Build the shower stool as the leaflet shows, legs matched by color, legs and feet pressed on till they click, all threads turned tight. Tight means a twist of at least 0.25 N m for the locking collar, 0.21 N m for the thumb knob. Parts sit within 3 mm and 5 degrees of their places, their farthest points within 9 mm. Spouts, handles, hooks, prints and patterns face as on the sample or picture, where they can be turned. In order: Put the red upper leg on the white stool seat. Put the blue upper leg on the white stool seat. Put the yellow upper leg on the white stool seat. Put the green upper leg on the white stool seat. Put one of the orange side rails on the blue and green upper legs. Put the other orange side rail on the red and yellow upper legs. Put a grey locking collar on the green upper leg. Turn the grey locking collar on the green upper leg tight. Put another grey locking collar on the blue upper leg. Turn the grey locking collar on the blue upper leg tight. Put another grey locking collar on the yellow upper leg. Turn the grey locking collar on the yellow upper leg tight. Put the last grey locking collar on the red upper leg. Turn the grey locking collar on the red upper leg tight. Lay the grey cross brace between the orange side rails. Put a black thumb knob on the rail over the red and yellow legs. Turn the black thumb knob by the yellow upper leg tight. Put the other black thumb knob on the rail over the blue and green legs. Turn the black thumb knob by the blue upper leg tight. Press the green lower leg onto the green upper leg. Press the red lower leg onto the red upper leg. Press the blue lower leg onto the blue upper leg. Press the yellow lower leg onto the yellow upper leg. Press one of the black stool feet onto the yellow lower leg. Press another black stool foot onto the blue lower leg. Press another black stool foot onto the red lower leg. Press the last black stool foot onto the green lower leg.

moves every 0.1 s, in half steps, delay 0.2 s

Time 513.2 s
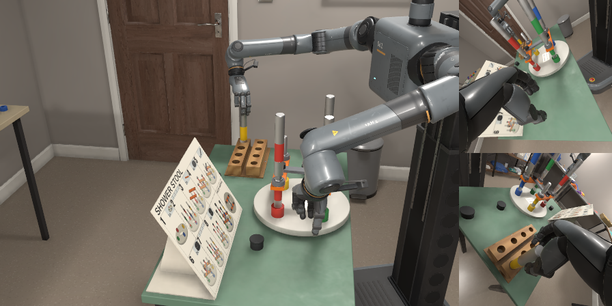C527 R510679696500600500516500401044t517516623i526577625m506577624r487540566e589618719 L545667489500600500515500401049t517486624i526421625m506420624r487459567e621578479

Rt500505500i500495500m500496500
Rt500510500i499489499m500491500
Rt500512500i499487499m500489500
Rt500511500i499492500m500489500
Rt500503500m500496500
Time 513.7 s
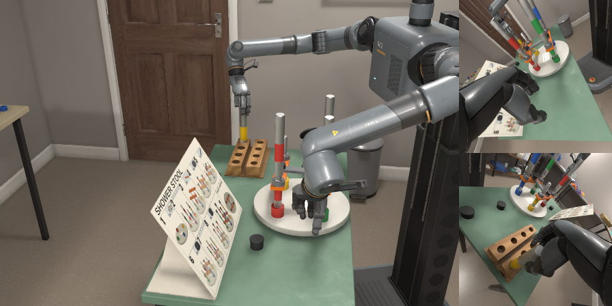C527 R510679696500600500516500401035t517521623i526572625m506573624r487540566e589618719 L545667489500600500515500401049t517486624i526421625m506420624r487459567e621578479

Rt500503499i500499500m500499499
Rt502521493i499491497m500491496r500500498
Rt504536484i499483493m500484492r500500497
R500492500t505541480i498479491m500480490r500500497
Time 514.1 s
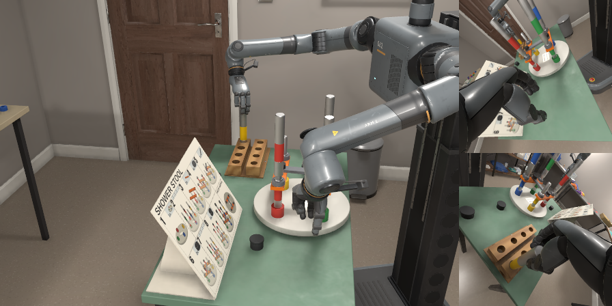C527 R510679696500600500516500401024t517526624i525565625m506566625r487540566e589618719 L545667489500600500515500401049t517486624i526421625m506420624r487459567e621578479

R500470500t505538482i498480492m500480491r500500497
R501444498t505532486i499483494m500482492r500500497
R501422496t504527490i499485495m500484494r500500497
R506412487r500500497
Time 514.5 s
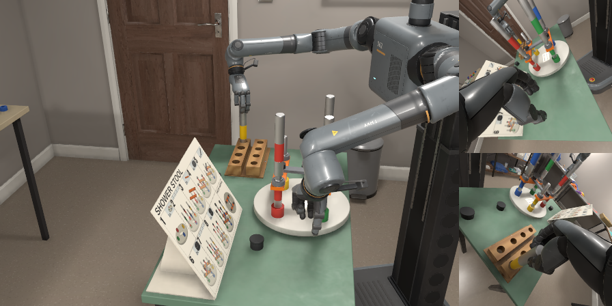C527 R510676696500600500516500401019t516530623i525564624m506566624r487540563e589617719 L545667489500600500515500401049t517486624i526421625m506420624r487459567e621578479

R514418460t504529488m500483493
R524430436t505531487i499483494m500482492r500501498e516464515
R528438421r500501498
R530444415
